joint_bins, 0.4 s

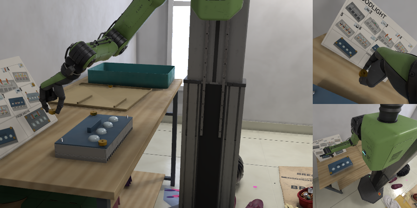R joints -4 40 98 -95 92, 382 -499 123, -1 -6 -100, 1 -100 6, 12, tips 15 28 124, 15 66 125, 7 45 63, -10 42 56. Torso joints 843. Base. Camera 1316 104 461, -93 -24 -28, -25 97 2

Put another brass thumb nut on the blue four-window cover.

128 128 128 128 128 0 128 128 128 128 128 128 128 128 128 128 128 128 128 128 128 158
